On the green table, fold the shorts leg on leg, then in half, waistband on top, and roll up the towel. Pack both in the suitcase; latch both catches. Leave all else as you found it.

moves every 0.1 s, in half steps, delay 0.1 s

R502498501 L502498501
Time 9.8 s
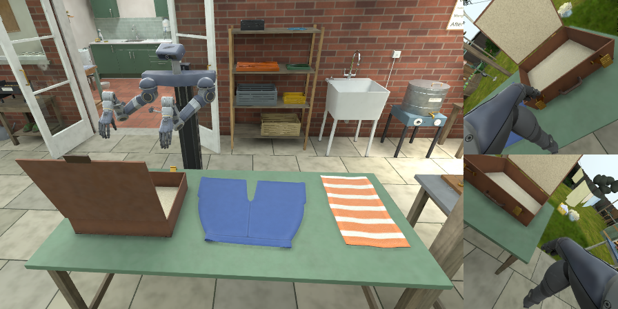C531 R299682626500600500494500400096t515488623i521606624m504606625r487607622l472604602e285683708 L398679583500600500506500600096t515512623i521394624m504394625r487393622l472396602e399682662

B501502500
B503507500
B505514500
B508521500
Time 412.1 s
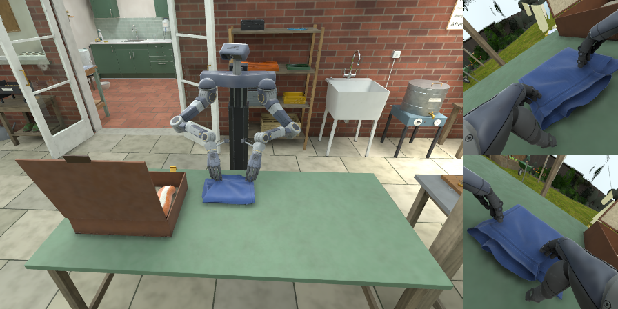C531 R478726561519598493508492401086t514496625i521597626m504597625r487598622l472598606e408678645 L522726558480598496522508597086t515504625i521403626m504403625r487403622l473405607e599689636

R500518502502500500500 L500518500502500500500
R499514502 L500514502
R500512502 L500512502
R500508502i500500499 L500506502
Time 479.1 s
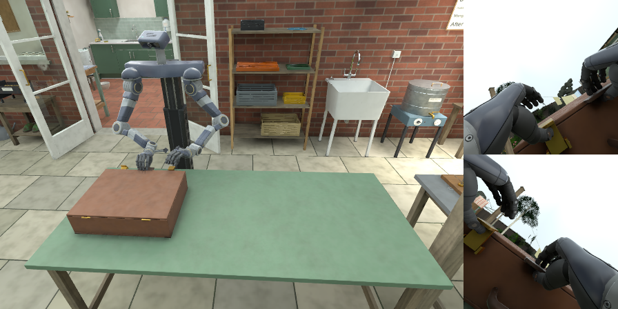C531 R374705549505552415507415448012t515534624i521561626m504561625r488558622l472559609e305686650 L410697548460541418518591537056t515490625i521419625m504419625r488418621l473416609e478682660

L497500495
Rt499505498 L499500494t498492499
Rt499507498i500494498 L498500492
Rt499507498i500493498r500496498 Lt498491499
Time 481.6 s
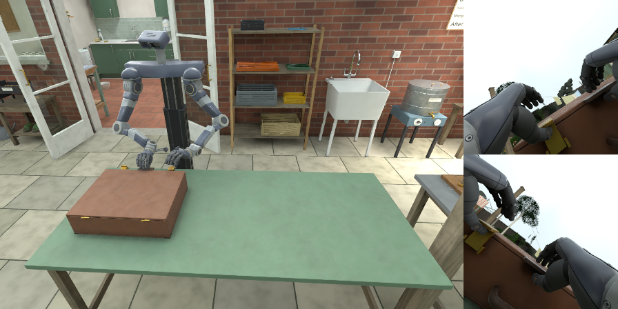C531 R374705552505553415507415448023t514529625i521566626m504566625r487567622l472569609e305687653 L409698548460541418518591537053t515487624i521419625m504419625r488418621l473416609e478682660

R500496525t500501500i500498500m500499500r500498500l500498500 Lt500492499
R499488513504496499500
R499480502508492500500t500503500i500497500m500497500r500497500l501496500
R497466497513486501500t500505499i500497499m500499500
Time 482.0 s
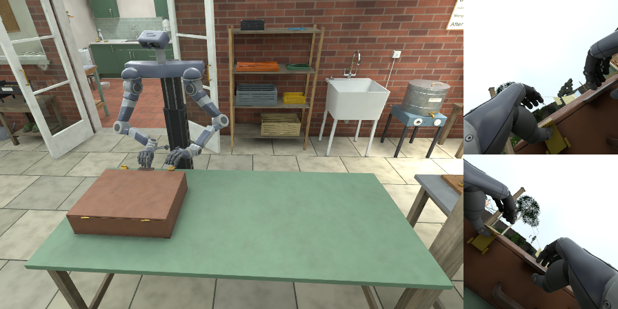C531 R374703557506554416507416447022t515528625i521565626m504566625r487566622l472568609e304688657 L409698548460541418518591537053t515487624i521419625m504419625r488418621l473416609e478682660

R497454495519482502500t500503500i500497500m500497500r500497500l500497500 Lt499493500
R498450492523478501500t500504499i500497499m500499500r500497500l500498500e457468473
R502454491523476501500t501510497i500494499m500497499r500496500l500497500
R506470488523480503500t500501500i500499500m500499500
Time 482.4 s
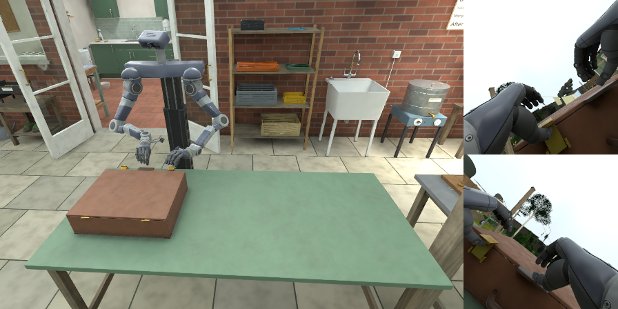C531 R375695555516565425516424437015t515532624i521562625m504563625r487563622l472564609e296684654 L409698548460541418518591537053t515487624i521419625m504419625r488418621l473416609e478682660

R509486484524484505500t501507498i500497499m500498499r500497500l500497500
R517494469526486506500t499497502i500500501m500498501
R526498455527486508500t500501500i500499500m500499500r500498500l500498500
R536498442527486510500t501509497i500494498m500497499 Lt500493500
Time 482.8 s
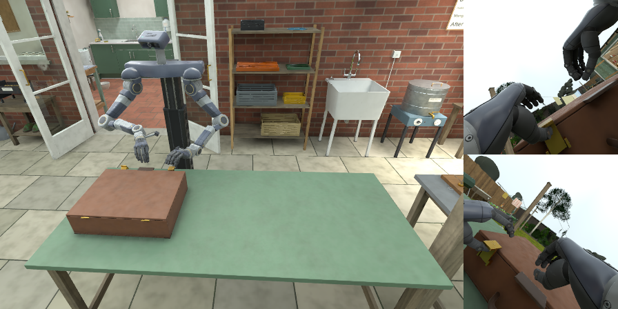C531 R377691551522578441528437427006t516538623i521558625m504561625r487559622l473561609e289669639 L409698548460541418518591537053t515487624i521419625m504419625r488418621l473416609e478682660

R542498433527488512500t500500501i500499500m500498500r500498500l500498500e541380396
R543498430526488513500t500504499i500498500m500498500e560376406
R542498433525490511500t499495503i500502502r500496500l500497500e578380422 Lt500494499
R537496440521492510500t499501501i500497501m500496500r500494500l500495500e583398444
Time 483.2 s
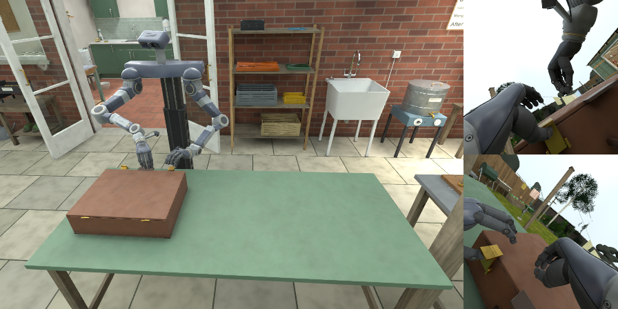C531 R386692537519590460541456420003t516540623i521556625m504559625r487557622l473559609e298644617 L410698548460541418518591537053t515487625i521419625m504419625r488418621l473416609e478682660

R533492447516494509500i500496500m500496500l500495500e580436465
R527496459516496507500t500504500i500494500m500496500l500496500e571474479 Lt499494500
R522502470514498507500m500495500e563492487
R515508478510498506500t501503499i500498499m500499500e554506492 L496498501
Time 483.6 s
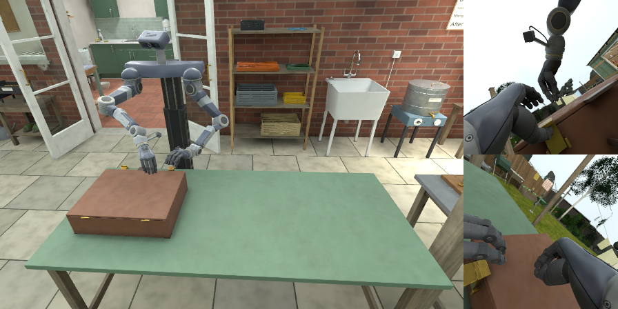C531 R394691525514596475548471417000t515541624i521553626m504555625r487551622l472554609e315628608 L410698547460541418518591537054t516487624i521419625m504419625r488418621l473416609e478682660

R514516482510498506500t501512496i500493497m500497499
R511522485509498504500t502521492i499488495m500496498
R509526488507498504500t502513496i500494498m500498499
R506522492t502504499i500499499m500501500
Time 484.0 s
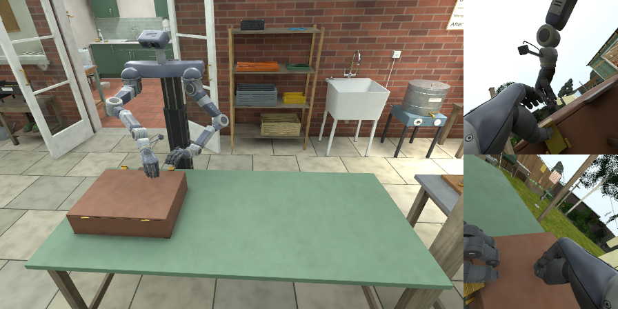C531 R398695521510598483550480416000t514543624i521549625m504551624r487551622l472553609e326631607 L410698548460541418518591537053t515487624i521419625m504419625r488418621l473416609e478681660

R503518497502500501500t502503499i501500500m500501501
R498512500t501503499 Lt499495500
R497510503
R497508503t501503499m500499500
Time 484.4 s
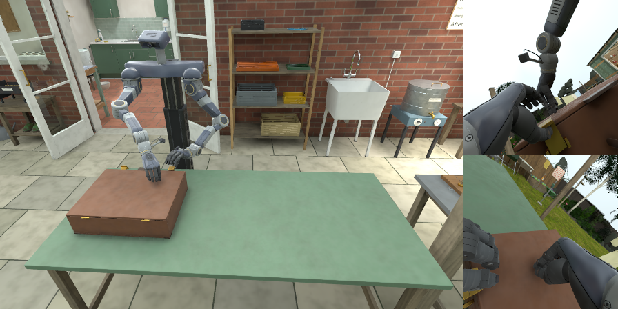C531 R399699519509599485551483416000t514542624i522550625m504552625r487551622l472553609e332635607 L410698548460541418518591537053t515487624i521419625m504419625r488418621l473416609e478681660

R499504504i500501500
R499504504i499500500
R499508502t501504499
R499510502t502511496i499496498m501498499
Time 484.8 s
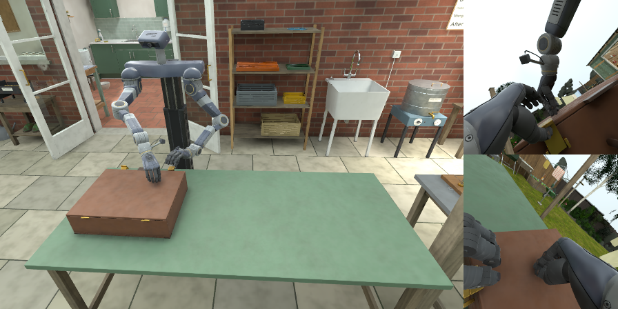C531 R399700519509598485551483416000t513542624i522550626m504552625r487551622l472553609e332636607 L409698548460541418518591537054t515487625i521419625m504419625r488418621l473416609e478681660

R499514502t504524489i499489495m501494497
R499516502t504525488i499488494
R499518502t503517492i500492496m500496497 Lt500495499
R499518502t503516492
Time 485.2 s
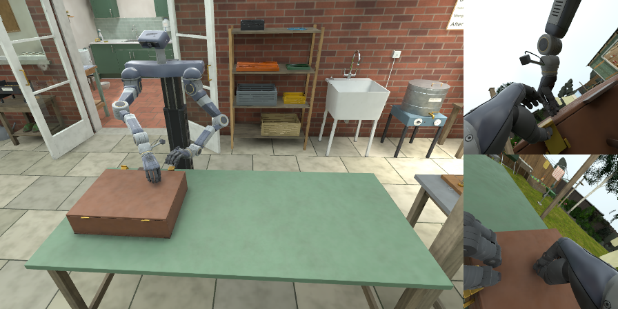C531 R399701519509598485551482416000t513546623i522547625m504552625r487551622l472553609e333637608 L409698548460541418518591537054t514487625i521419625m504419625r488418621l473416609e478681659

R499518502t505523489i498491495m500493497 Lt501495499
Rt505525487i496489494m501492497
R497518507m501492497 Lt501495500
Rt503518489i496493496
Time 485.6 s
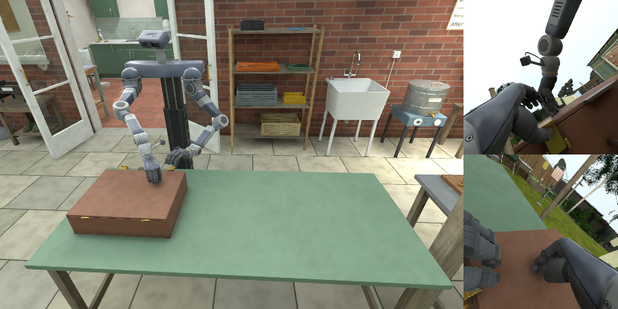C531 R399701518509598484551482416000t515555619i524544623m504551624r487551622l472553609e334637608 L409698548460541418518591537054t515488624i521419625m504419625r488418621l473416609e478681659

Rt503517490
Rt503516491
R496520507i495492496
R496522509t503515492i495492497 L498498499
R496524509t502510495i496495498m500495498 L499498496
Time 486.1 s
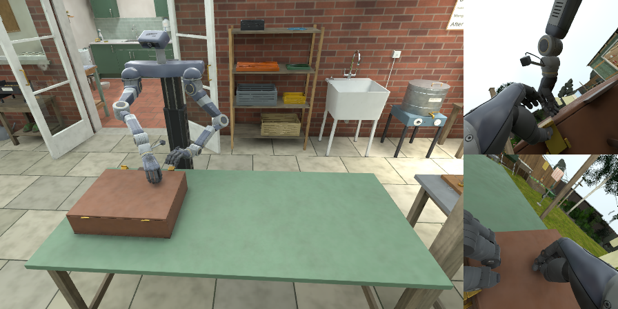C531 R399701518510598484551481416000t515557619i524545623m504551624r487551622l472553609e334637608 L409698548460541418518591537054t515488624i521419625m504419625r488418621l473416609e478681660

R496526507t501503499i498497498m500497499 L499498494
R493528506t500494504i499501499m500499501 L498498492t500495500
Rt500490505i500503501m500501502 L498498492
Rt499490504i501503501m500501502 L496498491t499493500
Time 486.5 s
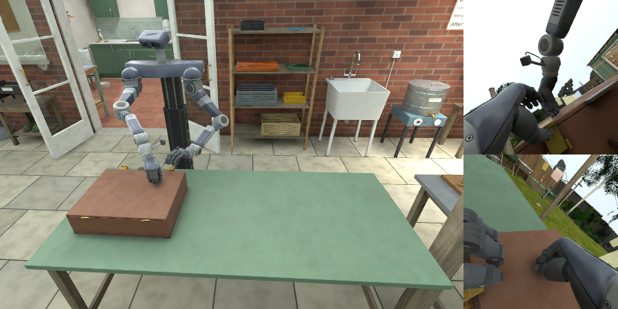C531 R400701519510598483551481416000t514556620i522547623m503550623r487551622l472553609e334638608 L410697547460541418518591537056t516489624i521419625m504419625r488418621l473416609e478681659

Rt499490503i501502502 L495498489
Ri501502502 L497500486
Rt498490503i501502502 Lt498490500
Rt497491502i502503501 L497502486
